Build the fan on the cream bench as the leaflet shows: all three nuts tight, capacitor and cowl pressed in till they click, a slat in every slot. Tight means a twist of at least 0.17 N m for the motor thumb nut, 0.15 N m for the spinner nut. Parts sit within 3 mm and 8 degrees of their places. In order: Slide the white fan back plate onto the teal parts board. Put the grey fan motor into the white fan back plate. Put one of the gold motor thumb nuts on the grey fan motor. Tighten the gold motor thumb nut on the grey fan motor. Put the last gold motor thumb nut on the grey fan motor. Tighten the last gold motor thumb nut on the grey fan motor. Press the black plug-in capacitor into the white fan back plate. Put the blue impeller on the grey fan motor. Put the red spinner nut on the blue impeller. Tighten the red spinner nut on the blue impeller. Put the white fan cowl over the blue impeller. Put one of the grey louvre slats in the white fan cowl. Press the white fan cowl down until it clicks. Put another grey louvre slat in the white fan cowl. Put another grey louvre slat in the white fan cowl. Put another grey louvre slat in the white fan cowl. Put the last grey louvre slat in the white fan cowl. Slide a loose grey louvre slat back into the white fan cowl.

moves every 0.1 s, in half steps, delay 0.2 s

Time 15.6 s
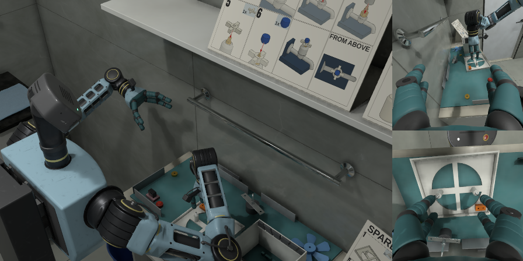C537 R496790536504600505432498574071t518456632i519544631m481543631r481457631e501756460 L449749614570528434428521434112t519566631i519434631m481434631r481566631e358756600

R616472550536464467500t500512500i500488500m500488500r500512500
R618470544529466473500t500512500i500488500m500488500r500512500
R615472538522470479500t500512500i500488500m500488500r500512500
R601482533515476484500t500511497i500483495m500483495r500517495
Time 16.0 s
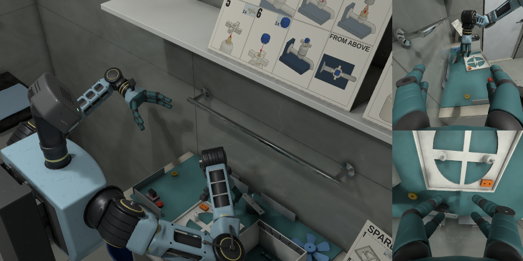C537 R513787546516595526420497560045t518469631i519530631m481531631r481470631e503752457 L449749614570528434428521434112t519566631i519434631m481434631r481566631e358756600

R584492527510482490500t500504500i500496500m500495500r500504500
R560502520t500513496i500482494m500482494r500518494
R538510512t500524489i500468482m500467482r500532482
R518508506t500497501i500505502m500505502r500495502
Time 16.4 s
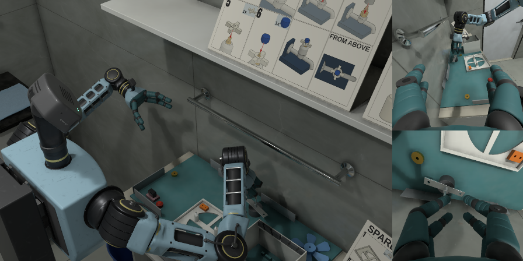C537 R529784552519591536413499549021t518481630i519517630m481517630r481483630e504750459 L449749614570528434428521434112t519566631i519434631m481434631r481566631e358756600

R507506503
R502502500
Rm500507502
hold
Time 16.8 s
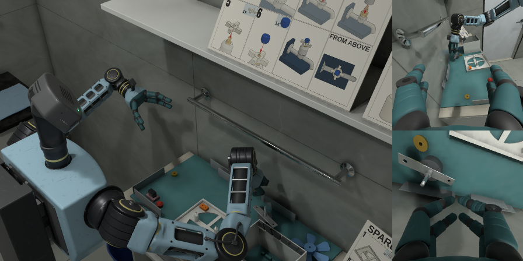C537 R532786553520591537412499548017t518482630i519515630m481516630r481485630e504750459 L449749614570528434428521434112t519566631i519434631m481434631r481566631e358756600

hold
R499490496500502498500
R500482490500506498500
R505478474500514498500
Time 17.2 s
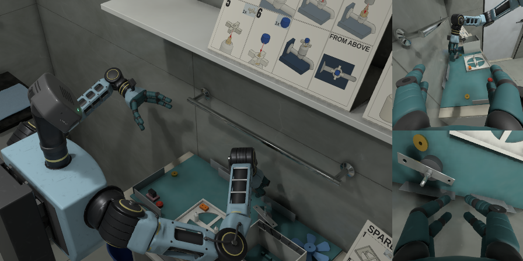C537 R532786553520591537412500548024t518480631i519520631m481520631r481480631e504750459 L449749614570528434428521434112t519566631i519434631m481434631r481566631e358756600

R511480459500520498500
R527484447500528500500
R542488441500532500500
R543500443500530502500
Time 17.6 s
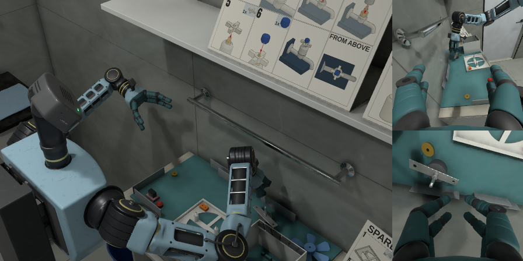C537 R535782548525591534418501557024t518480631i519520631m481520631r481480631e505749456 L449749614569528434428521434112t519566631i519434631m481434631r481566631e358756600

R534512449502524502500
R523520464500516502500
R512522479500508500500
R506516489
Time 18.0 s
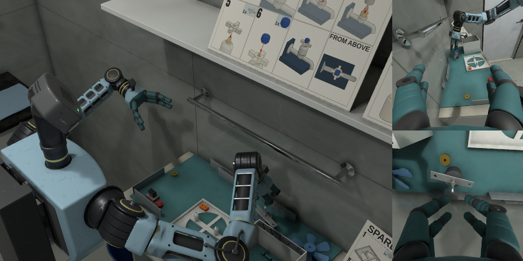C537 R541784540528591531427499568024t518480631i519520631m481520631r481480631e505749450 L449749614569528434428521434112t519566631i519434631m481434631r481566631e358756600

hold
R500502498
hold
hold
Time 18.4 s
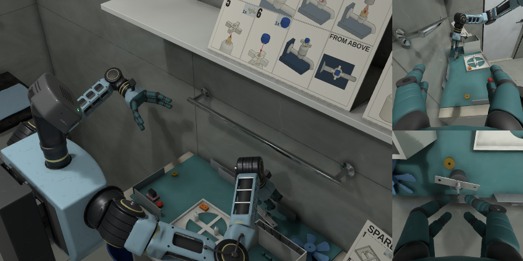C537 R542786539529591530428500569024t518480631i519520631m481520631r481480631e504749449 L449749614570528434428521434112t519566631i519434631m481434631r481566631e358756600

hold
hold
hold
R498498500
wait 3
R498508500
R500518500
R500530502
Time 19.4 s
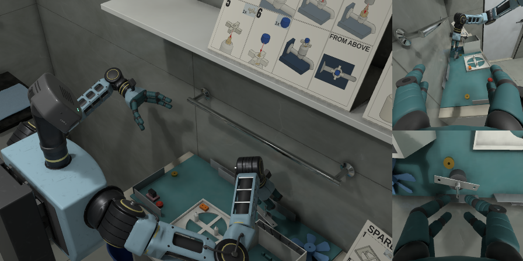C537 R542786539529591530428500569024t518480631i519520631m481520631r481480631e504749449 L449749614570528434428521434112t519566631i519434631m481434631r481566631e358756600

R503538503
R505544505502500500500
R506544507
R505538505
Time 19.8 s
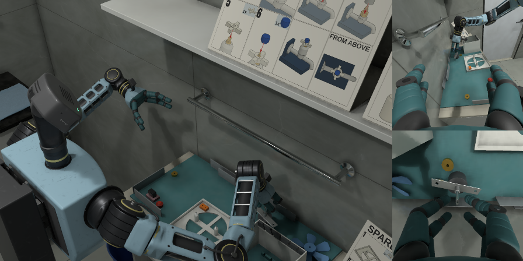C537 R542792540529591531428500569024t518480631i519520631m481520631r481480631e504751450 L449749614570528434428521434112t519566631i519434631m481434631r481566631e358756600

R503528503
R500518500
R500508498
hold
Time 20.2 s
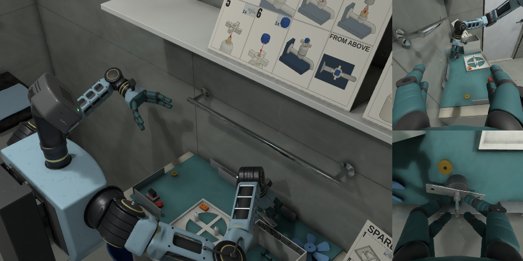C537 R543797541529591531428499569024t518480631i519520631m481520631r481480631e503753451 L449749614570528434428521434112t519566631i519434631m481434631r481566631e358756600

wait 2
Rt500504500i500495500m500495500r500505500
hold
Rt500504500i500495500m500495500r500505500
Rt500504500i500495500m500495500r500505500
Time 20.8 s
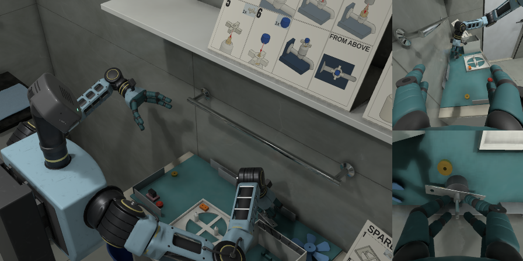C537 R543797541529590531428499569021t518482631i519519631m481518631r481482631e503753451 L449749614570528434428521434112t519566631i519434631m481434631r481566631e358756600

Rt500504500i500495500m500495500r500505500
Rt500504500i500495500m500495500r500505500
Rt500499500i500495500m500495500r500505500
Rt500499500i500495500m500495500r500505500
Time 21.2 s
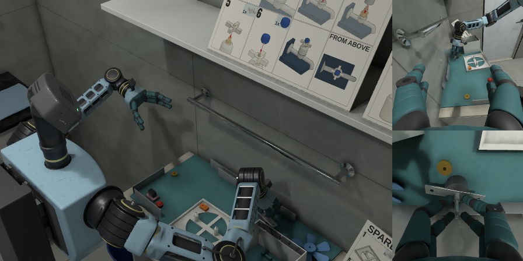C537 R543797541529590531428499569012t518486631i519514631m481512631r481488631e503753451 L449749614570528434428521434112t519566631i519434631m481434631r481566631e358756600

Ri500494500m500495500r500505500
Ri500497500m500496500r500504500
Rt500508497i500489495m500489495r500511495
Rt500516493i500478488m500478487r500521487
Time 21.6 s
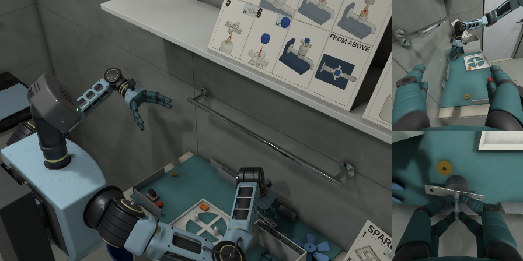C537 R543797541529591531428499569010t518485631i519511632m481507632r481493632e503753451 L449749614570528434428521434112t519566631i519434631m481434631r481566631e358756600

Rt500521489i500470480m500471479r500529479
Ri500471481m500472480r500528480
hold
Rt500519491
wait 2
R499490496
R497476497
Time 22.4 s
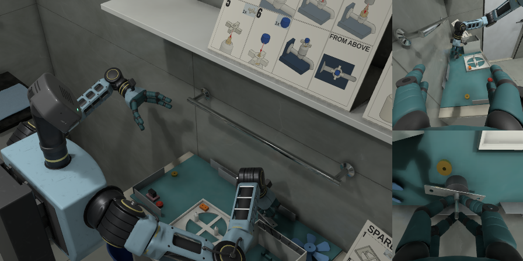C537 R543797541529590531428499569005t518488630i519509631m481505630r481495630e503753451 L449749614570528434428521434112t519566631i519434631m481434631r481566631e358756600

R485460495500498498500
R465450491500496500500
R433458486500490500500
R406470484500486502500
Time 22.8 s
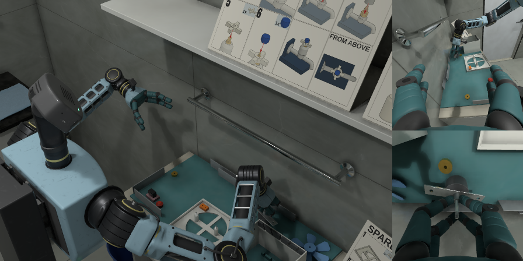C537 R541793540529590531427500568005t518488630i519509631m481505630r481495630e503752450 L449749614569528434428521434112t519566631i519434631m481434631r481566631e358756600

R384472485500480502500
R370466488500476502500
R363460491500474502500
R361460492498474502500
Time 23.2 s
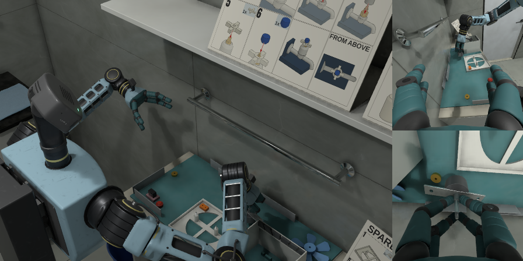C537 R525788538526590535421499561005t518488630i519509631m481505630r481495630e503751444 L449749614569528434428521434112t519566631i519434631m481434631r481566631e358756600

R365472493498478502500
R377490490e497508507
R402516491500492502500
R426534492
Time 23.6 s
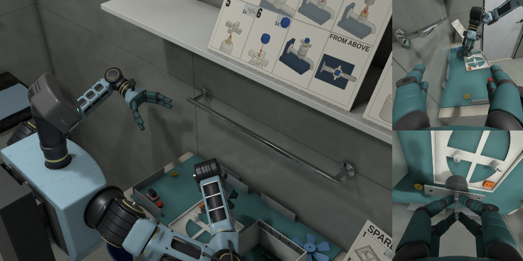C537 R503783537521590537414499551005t518488630i519509631m481505630r481495630e502752443 L449749614569528434428521434112t519566631i519434631m481434631r481566631e358756600

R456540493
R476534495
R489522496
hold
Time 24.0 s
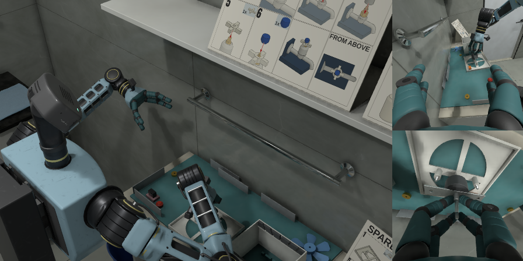C537 R494789536520590538413498550005t518488630i519509631m481505630r481495630e500754442 L449749614569528434428521434112t519566631i519434631m481434631r481566631e358756600

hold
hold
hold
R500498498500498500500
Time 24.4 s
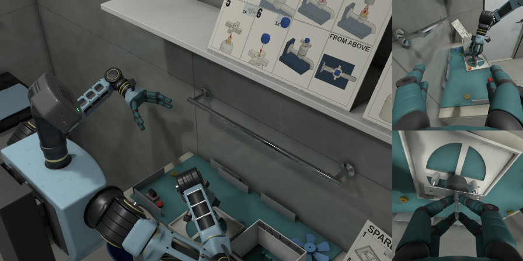C537 R493791536520590538413498550005t518488630i519509631m481505630r481495630e500755442 L449749614570528434428521434112t519566631i519434631m481434631r481566631e358756600

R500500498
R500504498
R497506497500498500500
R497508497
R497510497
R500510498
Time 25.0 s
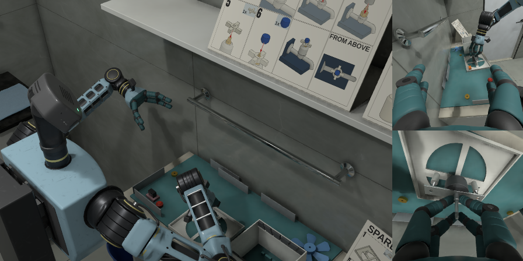C537 R493791536520590538413498549005t518488630i519509631m481505630r481495630e500755442 L449749614570528434428521434112t519566631i519434631m481434631r481566631e358756600

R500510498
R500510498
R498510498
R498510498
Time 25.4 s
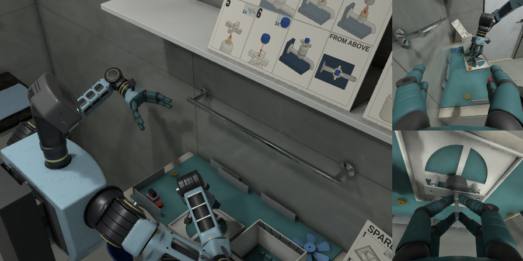C537 R493794536519590538413498548005t518488630i519509631m481505630r481495630e499755441 L449749614570528434428521434112t519566631i519434631m481434631r481566631e358756600

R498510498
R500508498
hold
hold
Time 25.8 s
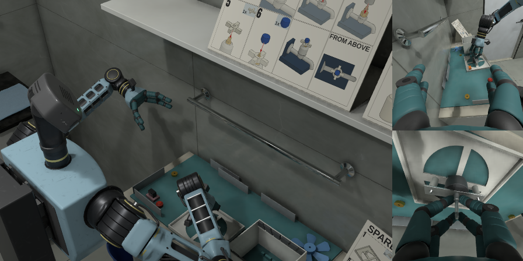C537 R493796536519590538412498548005t518488630i519509631m481505630r481495630e499756441 L449749614570528434428521434112t519566631i519434631m481434631r481566631e358756600

hold
R500500498t500510496i500484492m500485492r500515492
Rt500501500i500501500m500501500r500499500
Rt500498500i500502500m500502500r500498500
Rt500496500i500504500m500504500r500496500
Rt500492500i500508500m500511500r500489500
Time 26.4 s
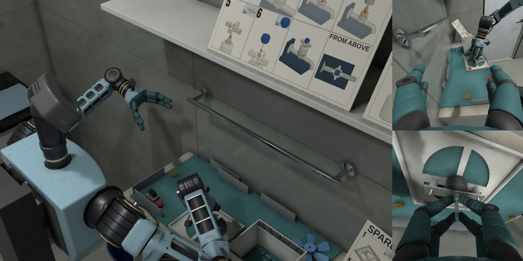C537 R493796536519590538413498548008t518487630i519511631m481507631r481493631e499756441 L449749614570528434428521434112t519566631i519434631m481434631r481566631e358756600

Rt500491500i500509500m500511500
Rt500491501i500509500r500492500
Ri500507500r500496500
Rt500501501i500502500
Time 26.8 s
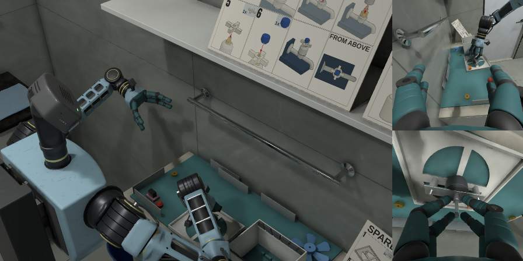C537 R493796536519590538413498548023t518478630i519518631m481516631r481484631e499756441 L449749614570528434428521434112t519566631i519434631m481434631r481566631e358756600

Rt500503500i500499500
Rt500504500i500497500r500499500
Rt500506498i500491497m500490497r500509497
Rt500513495i500479492m500479491r500521491
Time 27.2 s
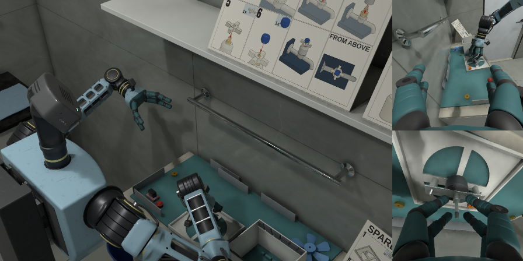C537 R493796536520590538413499548027t518478631i519521631m481519631r481482631e499756441 L449749614570528434428521434112t519566631i519434631m481434631r481566631e358756600

Rt500519492i500471486m500471485r500529485
R498498498t500497502i500507503m500509503r500491503 L498496498t500494500i500506500m500506500r500494500
R500486498t500493504i500512505 L499488496506500499500t500488500i500512500m500512500r500488500
R500470498t501493504i500513505 L499480496512500499500t500488500i500512500m500512500r500488500
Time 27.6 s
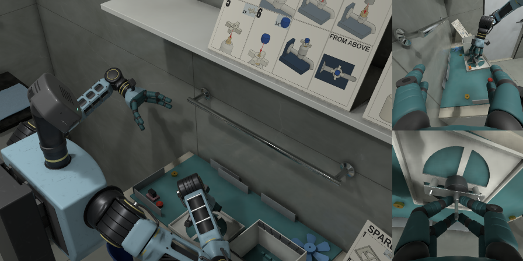C537 R493796536519590538413498548006t518487628i519509627m481505626r481494626e499756441 L449749614570528434428521434112t519566631i519434631m481434631r481566631e358756600

R499448496497494497500t501497502i500507502 L499480496523500501500t500489500i500511500m500511500r500489500
R502430489494486491500t501500500i500501500 L499486496535502500500t500489500i500511500m500511500r500489500
R510416471486470485500t500501499 L499508496549504501500t500489500i500511500m500511500r500489500
R520414451478456476500 L499530494562506503500t500489500i500511500m500511500r500489500
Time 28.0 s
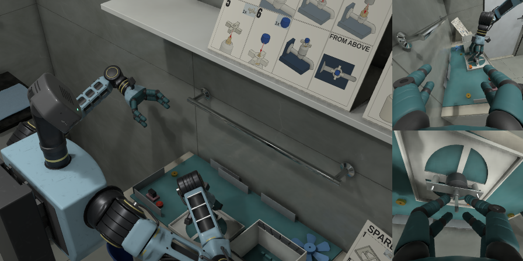C537 R493791536520590538412499547025t519480632i519521632m481518631r481482631e500754442 L449747614569534436428526435086t519551631i519448631m481448631r481552631e357754601

R531428428471444472500 L500546492570510503500t500489500i500511500m500511500r500489500
R541444415469438470500 L499552488575512504500t500489500i500511500m500511500r500489500
R555460416467434470500 L502552483577516506500t500488500i500511500m500511500r500489500
R571468425465432473500 L502550481577518507500t500495500i500512500m500512500r500488500
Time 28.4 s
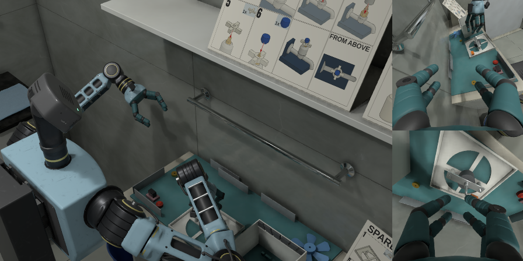C537 R497778528523592533404516523023t519481631i519520631m481519631r481481631e504744437 L449752614567554449426545451059t519536631i519461631m481461631r481539631e354753602

R585472438464434475500 L505546474578524509500t500494500i500505500m500505500r500495500
R592474451467438479500 L508544470576526512500i500506500m500506500r500494500
R587474458472446484500 L513542464574530512500t500489497i500514496m500514496r500486496
R578474462477456487500 L514542462572534513500t500498499i500503499m500503499r500497499
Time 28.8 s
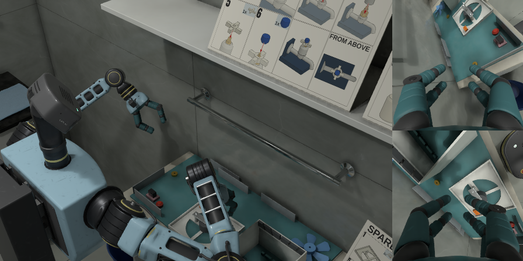C537 R509773516526593524407531482023t519481631i519520631m481519631r481481631e503735428 L450761611559575471420557483039t519527631i519471632m481471632r481529632e352751602

R559476469484468491500 L518544461570538513500t500502500i500499500m500499500r500501500
R540480477490478494500 L521548465567542516500
R521488485495488495500 L526552470563546517500
L531558473559550518500
